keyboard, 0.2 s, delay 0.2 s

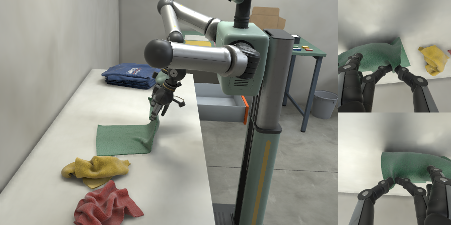R -45 651 1603, -38 92 -7, 22 2 -97, 0, tips 0 -11 144, 23 78 145, 0 7 146, -23 82 144. L -37 649 1390, -38 92 6, -28 -6 -96, 0, tips 0 7 145, 23 -77 146, 0 -9 146, -23 -84 143. Base. Camera 1625, 2 41 91, 100 -5 0

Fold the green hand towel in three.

R> a5 f13 w4 l2 x1 L> a1 f13 w3 q3 l3
